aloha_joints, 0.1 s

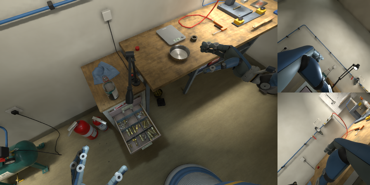R joints 141 39 -3 120 -43 60 69, 754 -343 1029, 62 77 -14, 78 -61 11, 154, tips 26 -17 196, 37 167 199, 7 168 200, -22 168 194. L joints 139 51 -23 131 -71 90 59, 556 390 991, 60 -80 2, -76 -57 -31, 154, tips 26 17 196, 37 -167 199, 7 -168 200, -22 -169 194. Torso joints 139. Camera 448 237 1599, 46 -20 -87, -49 -87 -6
[2.419, 0.894, -0.397, 2.292, -1.235, 1.576, 1.033, 1.00, 0.026, 0.017, 0.196, 0.037, -0.167, 0.199, 0.007, -0.168, 0.200, -0.022, -0.169, 0.194, 2.458, 0.681, -0.044, 2.092, -0.753, 1.046, 1.197, 1.00, 0.026, -0.017, 0.196, 0.037, 0.167, 0.199, 0.007, 0.168, 0.200, -0.022, 0.168, 0.194, 0.139]

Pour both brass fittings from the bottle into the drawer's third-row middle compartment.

[2.447, 0.881, -0.415, 2.303, -1.228, 1.572, 1.043, 1.00, 0.026, 0.017, 0.196, 0.037, -0.167, 0.199, 0.007, -0.168, 0.200, -0.022, -0.169, 0.194, 2.478, 0.676, -0.050, 2.096, -0.749, 1.034, 1.203, 1.00, 0.026, -0.017, 0.196, 0.037, 0.167, 0.199, 0.007, 0.168, 0.200, -0.022, 0.168, 0.194, 0.123]
